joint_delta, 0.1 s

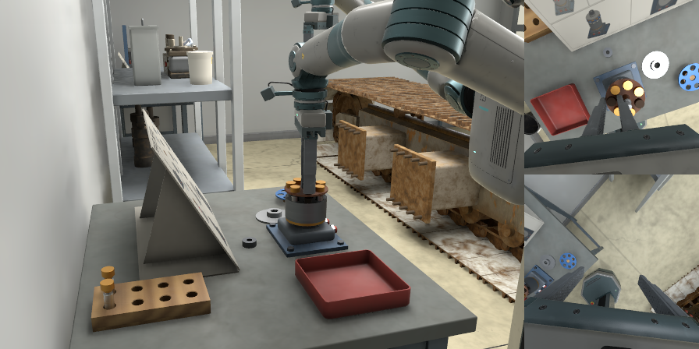R joints 145 69 -110 106 -62 114 -100, 442 -459 332, 0 0 -100, -64 -77 0, 128. L joints 116 22 -108 105 112 -77 76, 551 57 140, 0 0 -100, -1 -100 0, 26. Torso joints 642. Base. Camera 703 1032 470, -5 -95 -30, -100 6 -1

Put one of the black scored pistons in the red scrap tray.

L499500500500500500500486 B500500500
